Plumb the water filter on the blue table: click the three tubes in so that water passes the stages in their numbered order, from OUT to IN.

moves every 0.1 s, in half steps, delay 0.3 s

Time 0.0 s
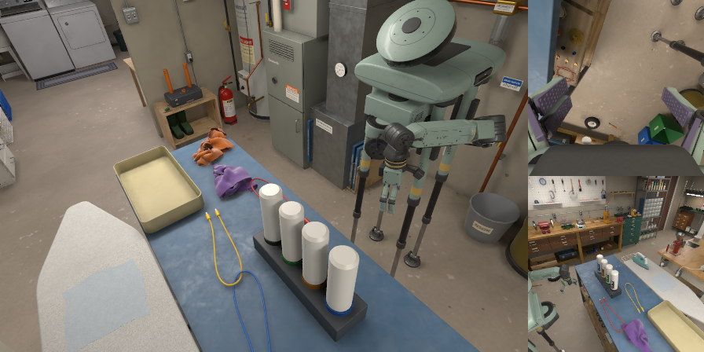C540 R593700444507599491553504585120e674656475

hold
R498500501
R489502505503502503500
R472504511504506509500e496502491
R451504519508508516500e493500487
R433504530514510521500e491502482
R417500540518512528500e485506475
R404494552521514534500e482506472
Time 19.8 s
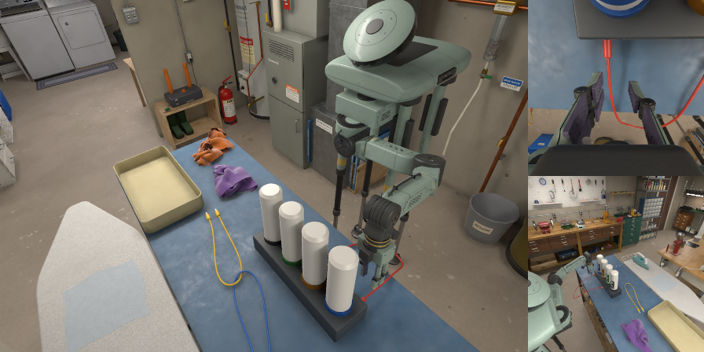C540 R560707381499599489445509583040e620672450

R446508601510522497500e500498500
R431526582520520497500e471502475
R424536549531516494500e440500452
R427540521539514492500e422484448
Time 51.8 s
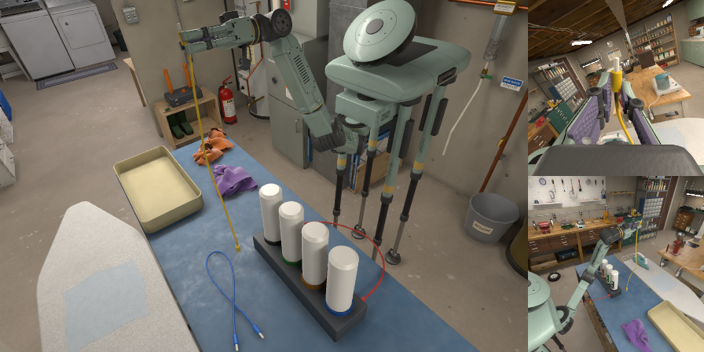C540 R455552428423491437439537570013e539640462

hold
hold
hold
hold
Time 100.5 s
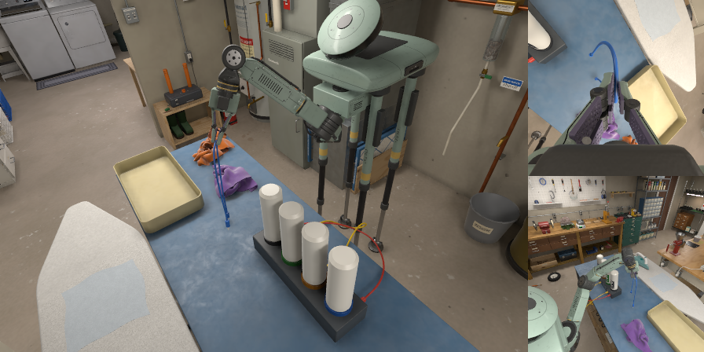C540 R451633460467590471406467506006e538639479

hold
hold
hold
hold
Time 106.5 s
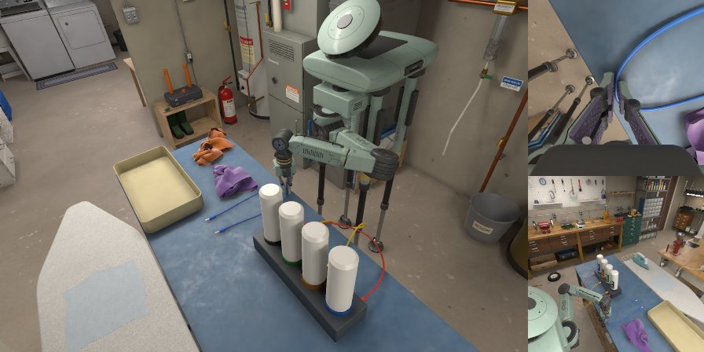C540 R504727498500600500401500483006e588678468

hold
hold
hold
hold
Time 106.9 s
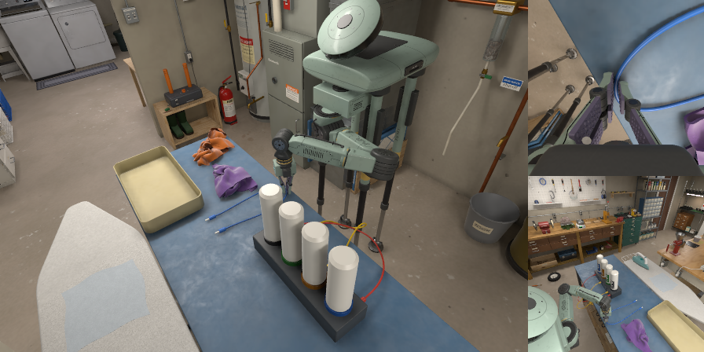C540 R504727498500600500401500483008e588678467

hold
R500498500
R498490501500502500500
R498478499499504502500
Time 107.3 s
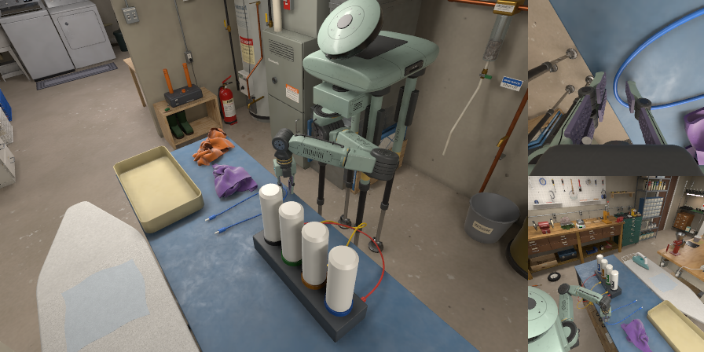C540 R504727498500600500401500483028e588678468

R492458494495508503500
R484442488491512506522
R469436477487522512500e488468503
R454438467483530515500e492448510
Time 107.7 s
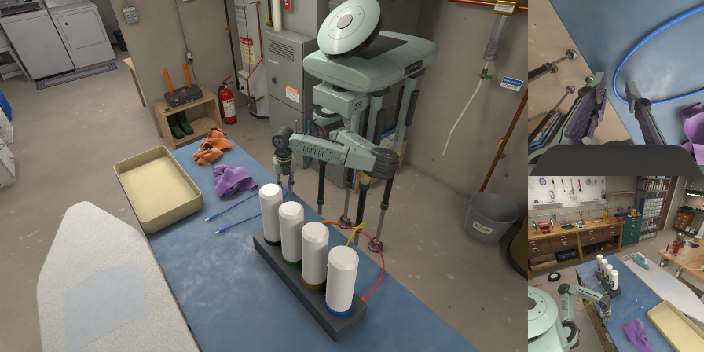C540 R503723498499600499401499485028e588677468

R442450459479536516500e486456508
R434462455477538514500e476484496
R432474452476540512500e470502489
R431482450477542508500
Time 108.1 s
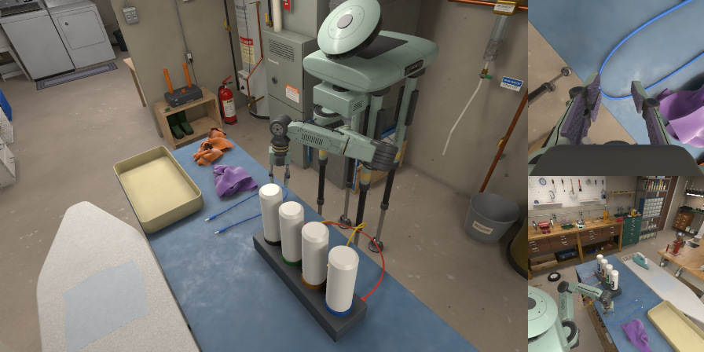C540 R495709492489599489401489505048e586669469

R429490448478542504500
R428498446482542501500
R428504445486542495500e449506488
R426508445489542490500
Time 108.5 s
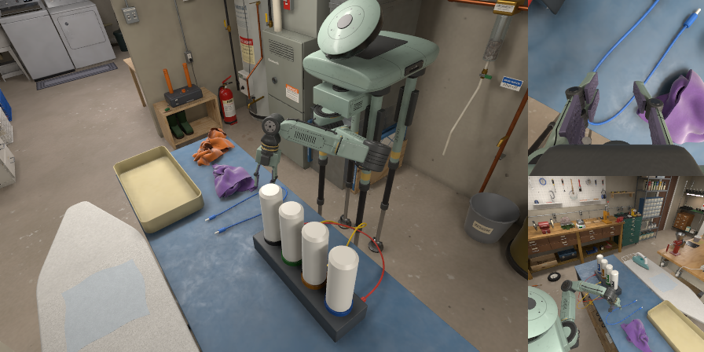C540 R480704481477595478408486537050e579668467

R426512445495538487500
R428516445499538482500
R430520444505536478500e410506497
R434524447510532477500e405504502
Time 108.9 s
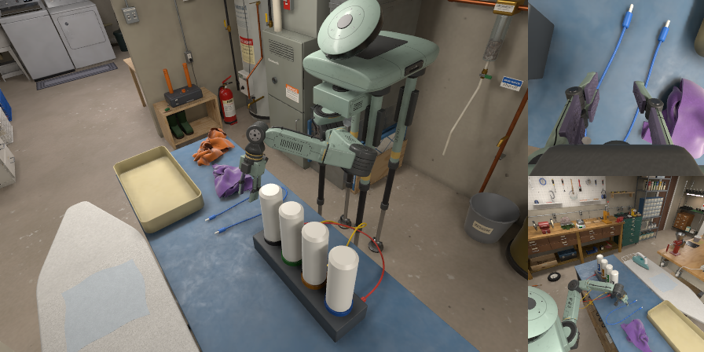C540 R464705469475594478424495565050e567669464

R442528453512528476500e409506507
R453528461513522478500
R465526470512516482500
R476524479509512487500
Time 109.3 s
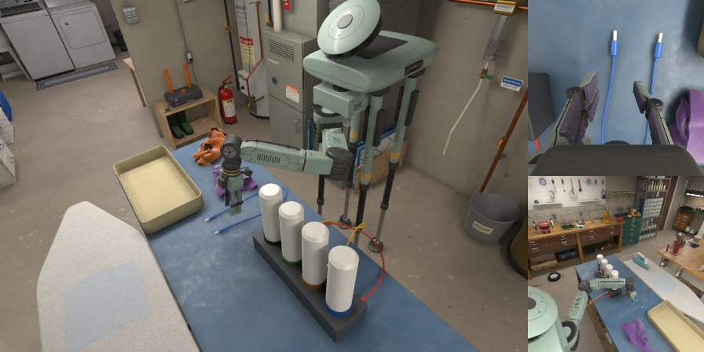C540 R450709457487599489443502582050e548671463

R484520488506508492500
R492514492505504495500
R497508497
hold
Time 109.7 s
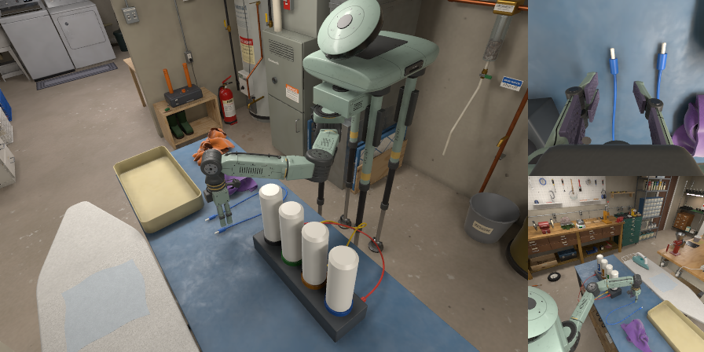C540 R443714451498600499454500589050e532673466

hold
hold
R499506498500498500478
R499514498500496500500
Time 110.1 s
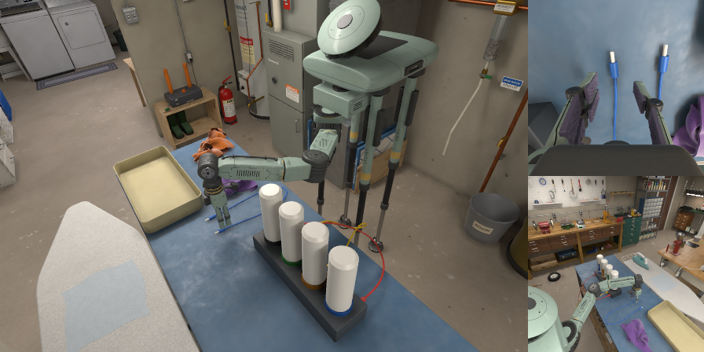C540 R442715450500600501455499589050e529674466

R499526498499490498500
R499534498498484499500
R500536500498486501500e509512496
R502534499500492500500e507510496
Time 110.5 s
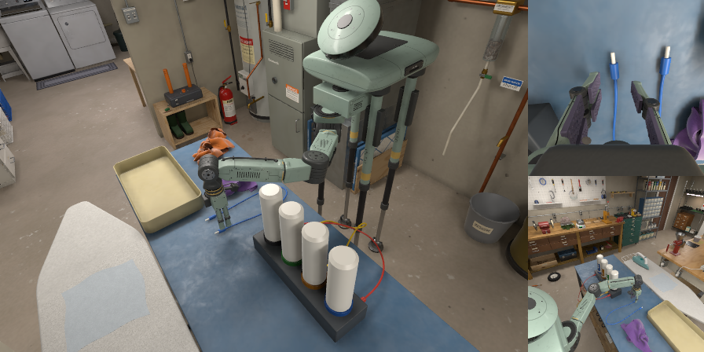C540 R442717450500600500452500588039e529675466

R501526498500496500500
R499522498
R500514500
R500508500
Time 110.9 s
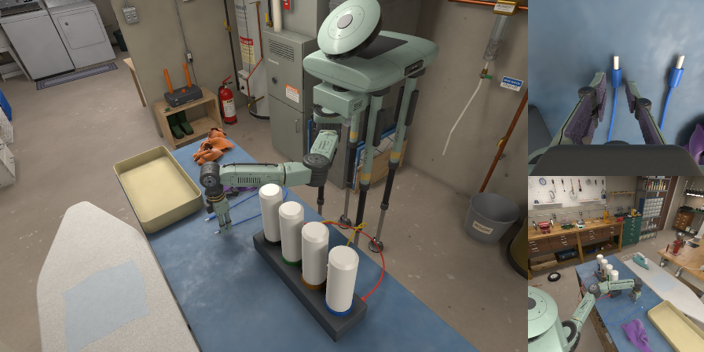C540 R442725450501600500445501583028e529678465

hold
hold
R500502500500500500472
hold
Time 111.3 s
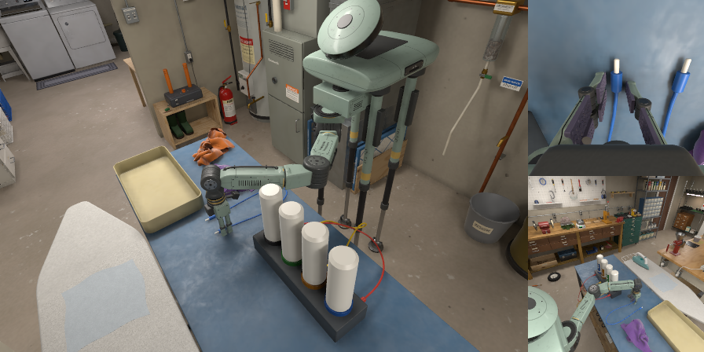C540 R442727450500600499445501583028e530679465

hold
R500502500
hold
hold
hold
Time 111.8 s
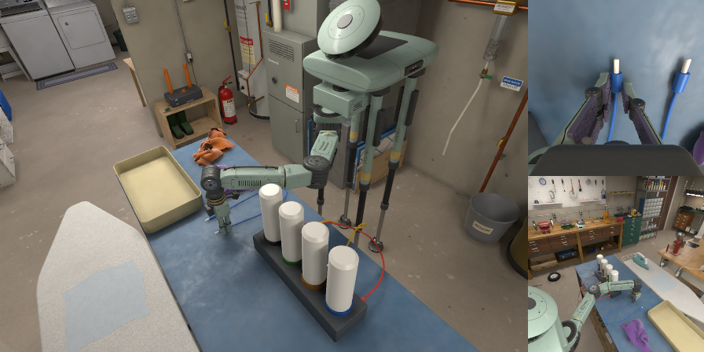C540 R442728450500600499445501583014e530680465

hold
R500500500
hold
R500492500
R500482500
R500470500
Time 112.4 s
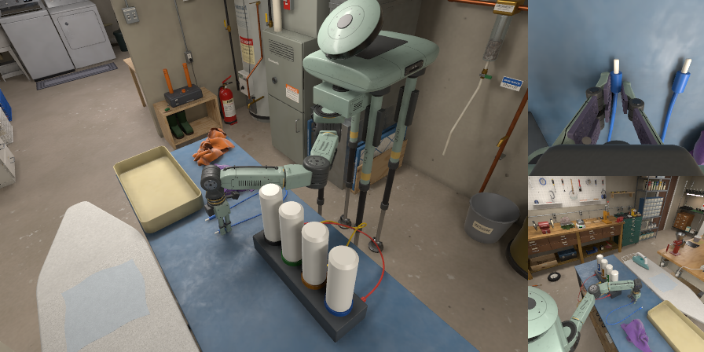C540 R442728450500600499445501583013e530680465

R500464500
R500470500
R500486500
hold
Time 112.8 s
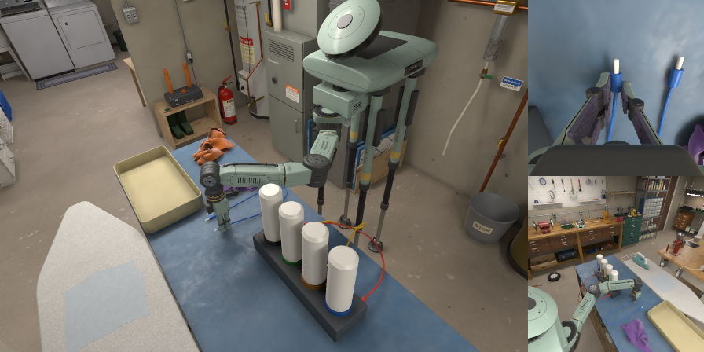C540 R442723450500600499445501583013e529678465

hold
hold
R507498502499500502500
R514494505498500507500
R526490506495500512500e555492488
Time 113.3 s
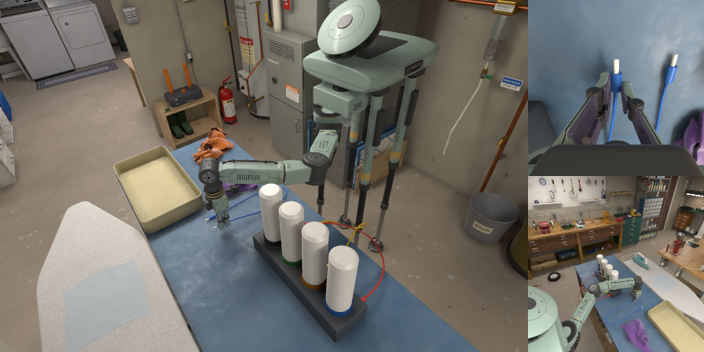C540 R442720450500600499445501583013e529676466

R540484510491500515500
R556478516486500516500
R567472520482500517500
R580470520479500516500
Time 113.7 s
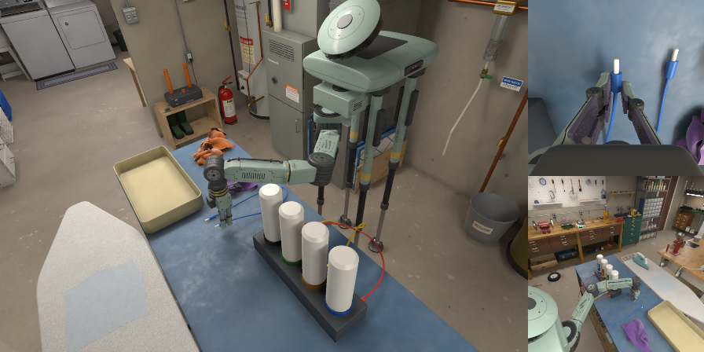C540 R445719451495600497445500583013e536676464

R586468519478498510500e605478508
R593466517476496504500e597470516
R592466513479496499500e586470521
R595468506482496494500e581474524
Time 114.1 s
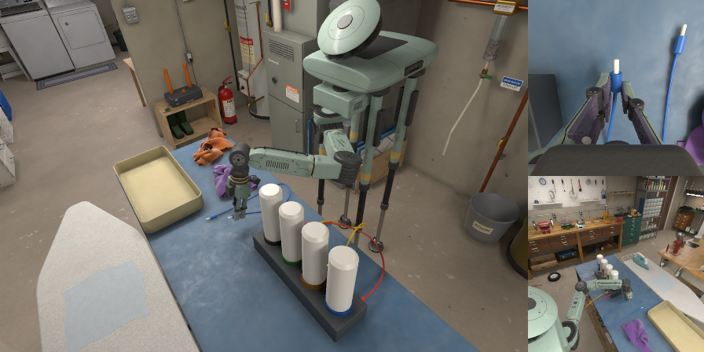C540 R459713455482597483444505583013e558674462

R595468500487496491500e576478528
R597470493493494489500e574484530
R595472483497494490500e570490531
R593476469501494487500e566494530
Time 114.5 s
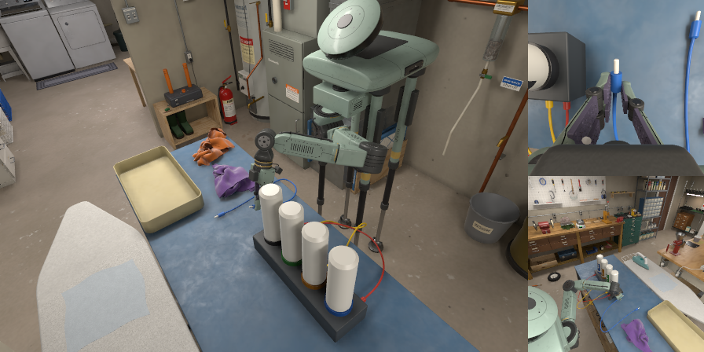C540 R480706458481592466442518580013e579668467

R590480458503494487500e557500528
R584488443507494488500e545506523
R573494431509496487500e536488526
R565500423509496487500e526474526
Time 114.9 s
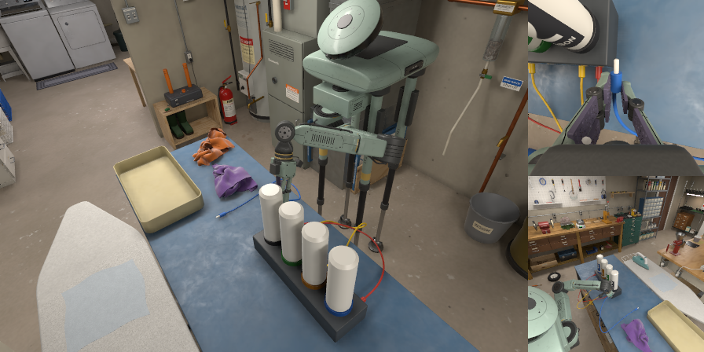C540 R501700455489592462440525576013e595666474

R559502416508496490500e514486515
R554506414506498492500e507504502
R549510411504500493500e501510496
R547512411503500495500e496512493
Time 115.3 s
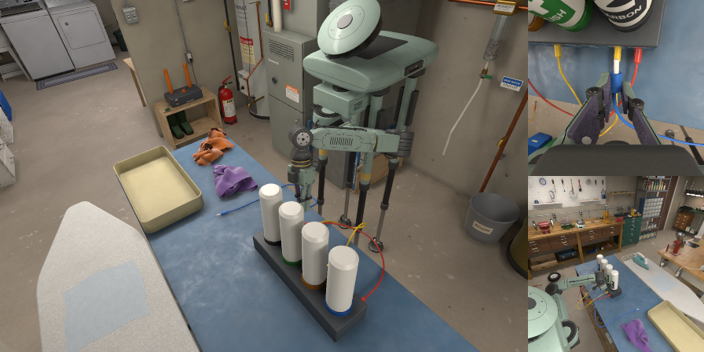C540 R518699440499595468440525576013e603664479

R548514413503500495500e494512491
R552520414505500497500e489514488
R551526418510502497500e483516484
R552532422514502498500e475520477
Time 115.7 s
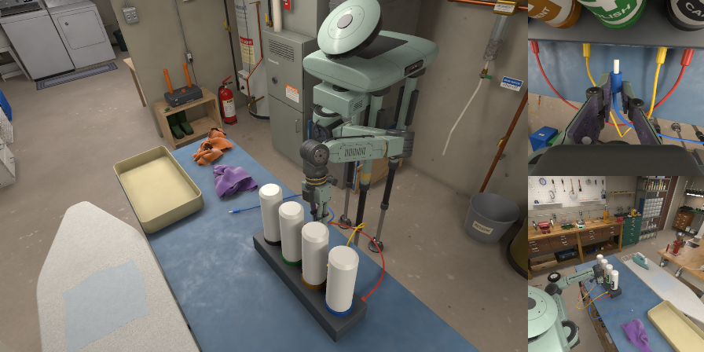C540 R529700421503596472441524577013e604666479

R553538424518502499500e469522475
R550544431519502501500e464524474
R546546438517502502500e462524475
R536544447513502503500
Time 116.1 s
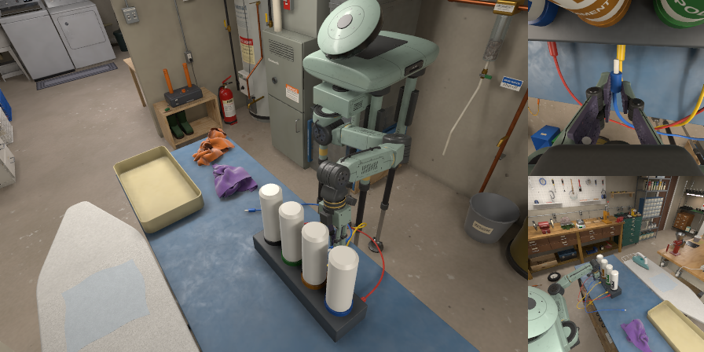C540 R541706403505598481442518579013e600669476

R526540456511502503500
R518536466507502504500
R514530474505500503500
R508520481502500501500
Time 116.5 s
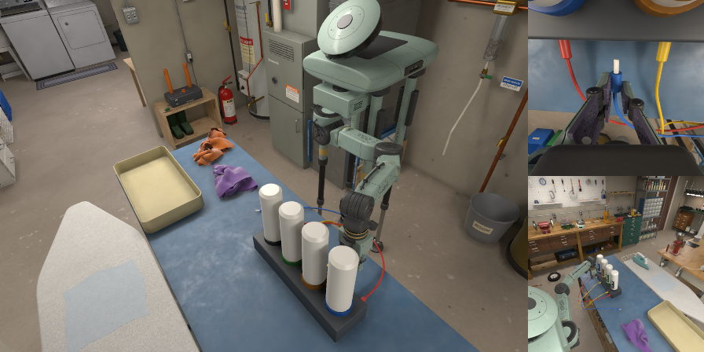C540 R551715390503600495443506582013e592674470

R503512489502500501500
hold
hold
hold
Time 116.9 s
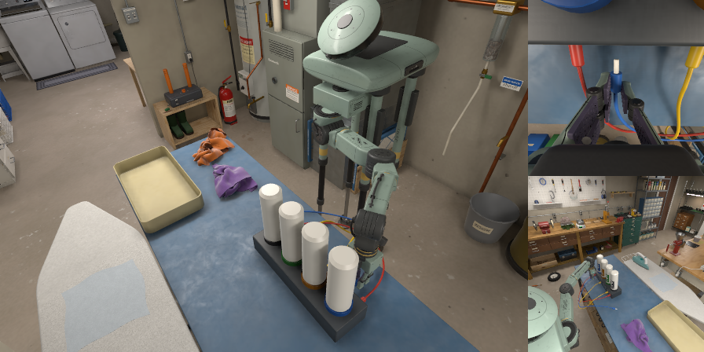C540 R554721384500600500443500582013e586678467

hold
hold
hold
hold
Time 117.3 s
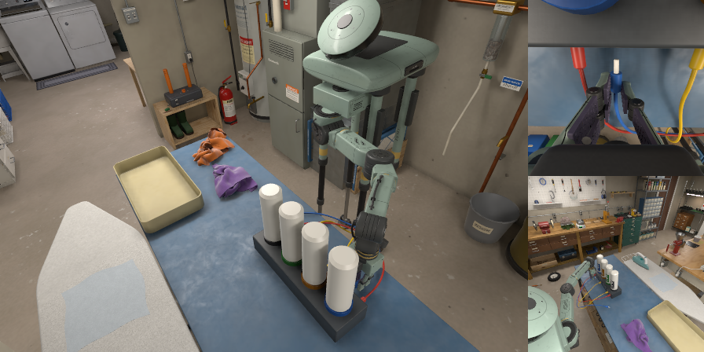C540 R555722383500600500443500582013e585678466

hold
hold
hold
hold
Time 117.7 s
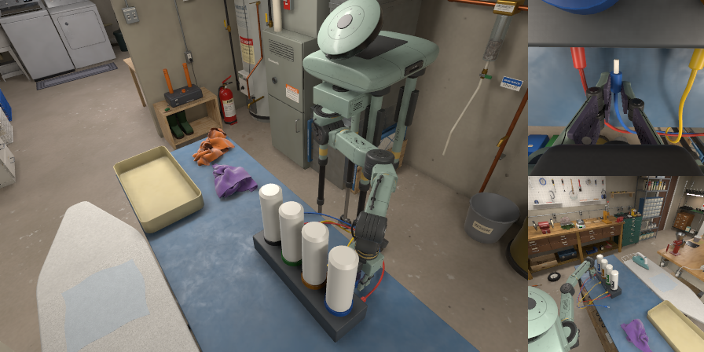C540 R555722383500600500443499582013e585678466

hold
R492502492501500496500
R484502488504500493500
R482500488502500493500
R487498491
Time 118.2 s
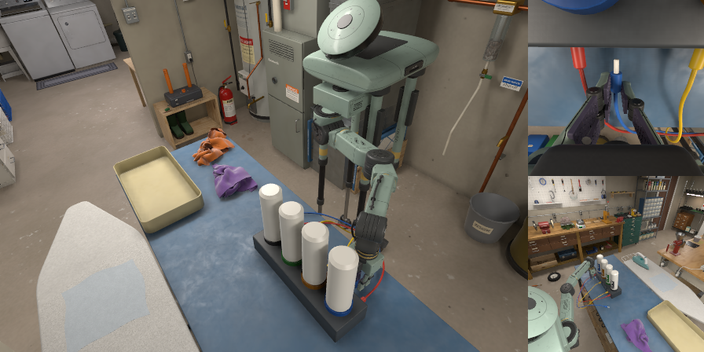C540 R555722383500600501443500582013e585678466

R490500492
R490500492
R488500493
R487500491
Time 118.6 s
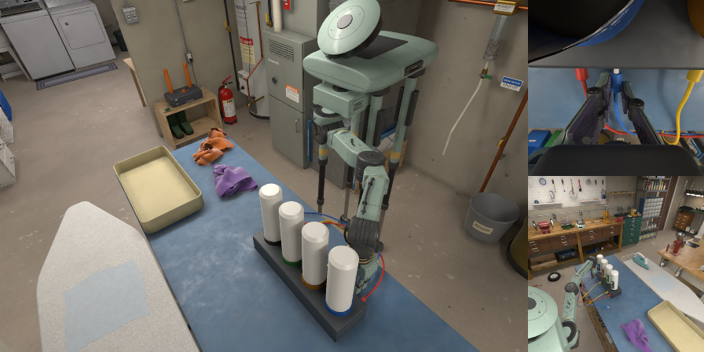C540 R551722381504600502443500582013e577678464

R485500489
R485500489
R485500489
R485500489
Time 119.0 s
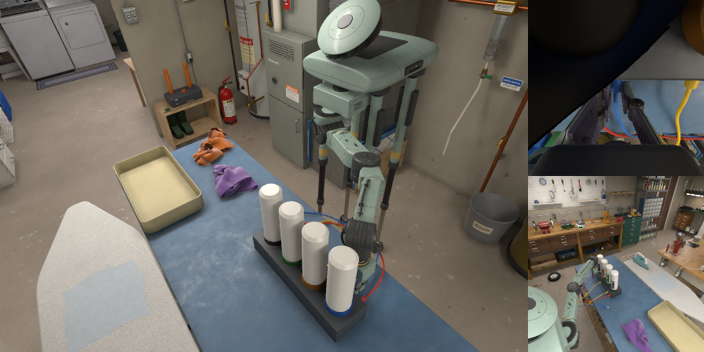C540 R549722379504600502443500582013e572678463

hold
hold
R496500499
R501502502
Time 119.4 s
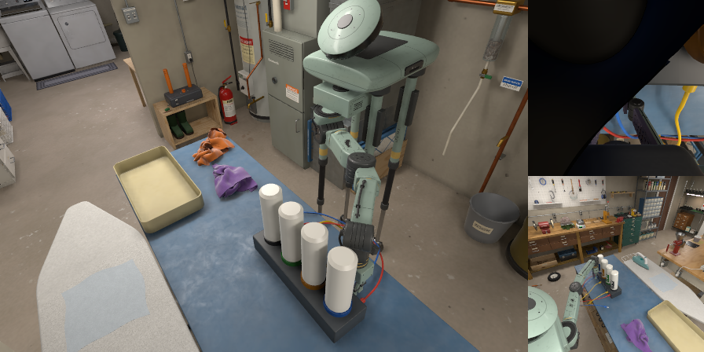C540 R548722378504600502443500582013e568678462

R503500503
R503500503
hold
hold
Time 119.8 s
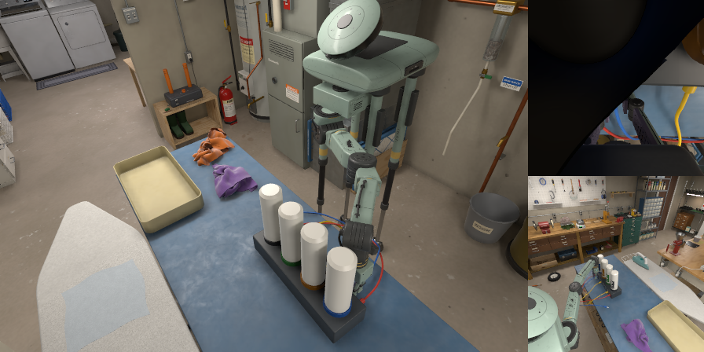C540 R548722378504600501443501582013e569678462

R500500500500500500500
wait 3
R502500501500500500514
R502500501500500500508
hold
hold
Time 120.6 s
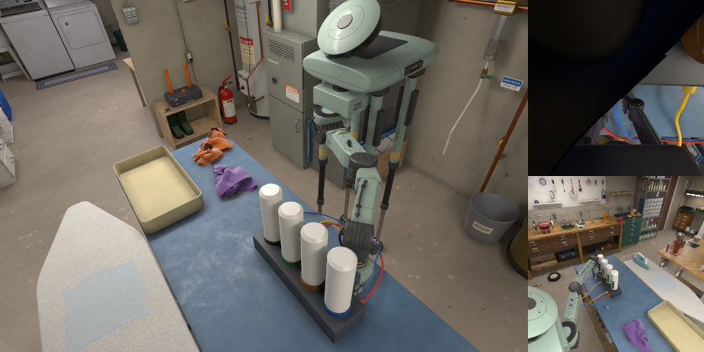C540 R548722378503600501443501582013e570678463

R499500498499502502500
R502502499495504512500
R504502499491504515500
R504500499493504512500
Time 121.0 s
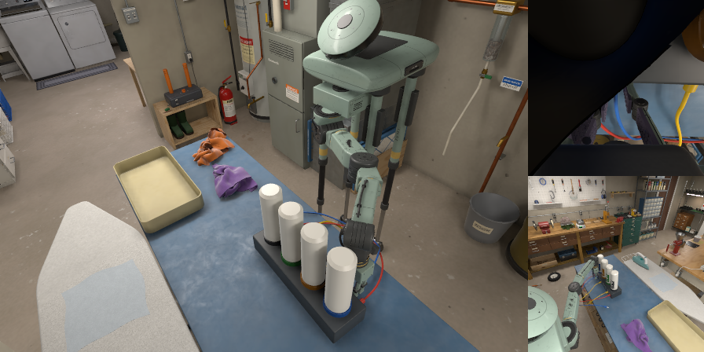C540 R548722378503600501443501582021e570678463

R498500501496502507500
hold
hold
R502500499500500500479
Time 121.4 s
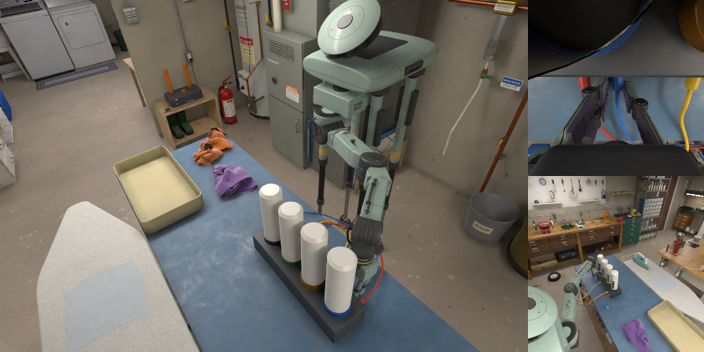C540 R548722378495600496445500584021e578679464

hold
R500500500
hold
hold
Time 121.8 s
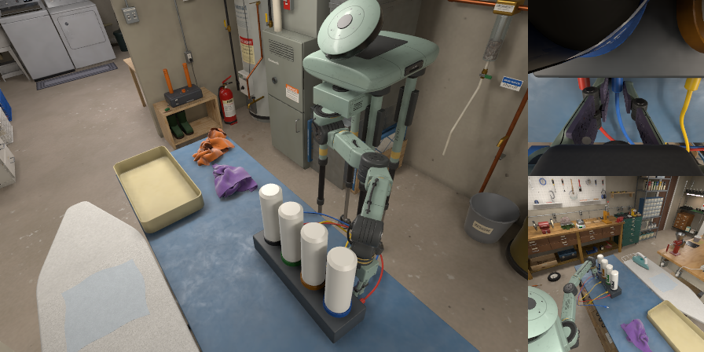C540 R548722378494600496445500584018e580680464

hold
hold
R498500499490500492500
R495500497477500483500
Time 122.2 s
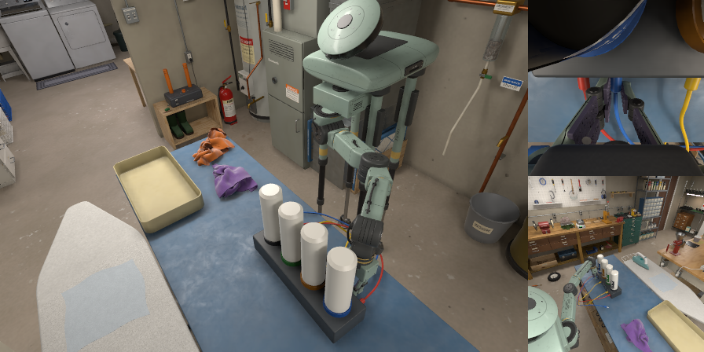C540 R548722378494600496445500584013e580680464

R493500498468500481500
R493500498468500481500e546490519
R493500498491500496500
R495500495516500512500
